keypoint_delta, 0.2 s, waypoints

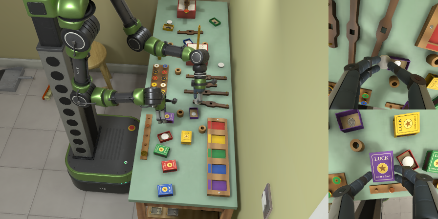R -5 1422 1125, 17 98 -2, -10 0 -100, 43, tips 0 -31 145, 12 30 146, -12 30 146. L 170 1431 1245, -1 100 2, 8 2 -100, 15, tips 0 18 145, 12 -14 147, -12 -14 147. Base. Camera 2259, 0 77 63, 100 0 0

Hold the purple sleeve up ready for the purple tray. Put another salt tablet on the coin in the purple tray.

R500500500499500486502500515t500509498i500491498m500493499 L479513452499499511504500481t500490496i500507497m500508497 B500500500
